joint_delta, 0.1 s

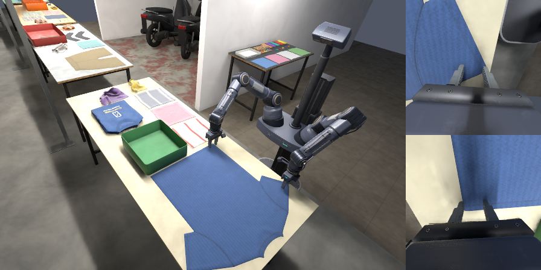R joints 11 53 11 72 -35 58 -74, 587 -252 20, 0 0 -100, 100 -1 0, 44. L joints 14 39 10 101 -38 45 -69, 471 258 20, 0 0 -100, -100 1 0, 44. Torso joints 485. Base. Camera 1428 502 1045, -54 -55 -64, -76 65 8

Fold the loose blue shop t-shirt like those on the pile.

R500503500497500499500500 L500502499500499498501500 B500500500
